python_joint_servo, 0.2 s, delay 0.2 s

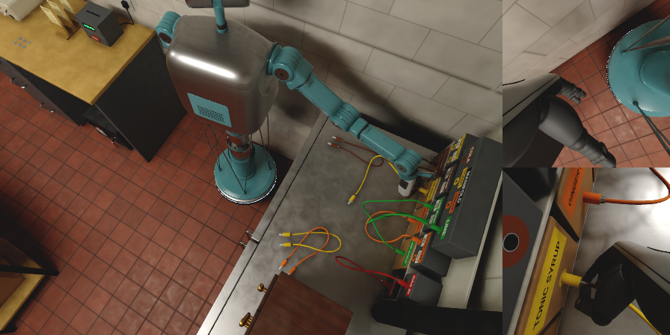R joints -2 54 123 51 -15 -78 98, -89 -870 1105, 49 -62 -61, -69 16 -71, 0, tips 16 36 105, 19 53 108, 6 44 67. L joints 6 6 -33 24 18 -38 25, 93 231 657, -75 -4 -66, -65 -16 75, 96, tips 15 12 123, 21 -106 124, 4 -106 125. Torso joints 526. Base. Camera -699 -467 2282, 33 20 -92, 41 -91 -5
right.servo_j([-0.030, 0.942, 2.148, 0.887, -0.270, -1.363, 1.705])
right.gripper.move(0.000)
right.move_thumb(0.016, 0.036, 0.105)
right.move_index(0.019, 0.053, 0.108)
right.move_middle(0.006, 0.044, 0.067)
left.servo_j([0.102, 0.102, -0.577, 0.412, 0.309, -0.669, 0.435])
left.gripper.move(0.096)
left.move_thumb(0.015, 0.012, 0.123)
left.move_index(0.021, -0.106, 0.124)
left.move_middle(0.004, -0.106, 0.125)
torso.move(0.526)
base.move(0.000, 0.000, 0.000)

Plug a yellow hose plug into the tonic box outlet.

right.servo_j([-0.083, 0.999, 2.182, 0.768, -0.274, -1.301, 1.724])
right.move_thumb(0.019, 0.048, 0.098)
right.move_index(0.022, 0.037, 0.098)
right.move_middle(0.006, 0.045, 0.063)
left.servo_j([0.096, 0.103, -0.580, 0.430, 0.298, -0.679, 0.451])
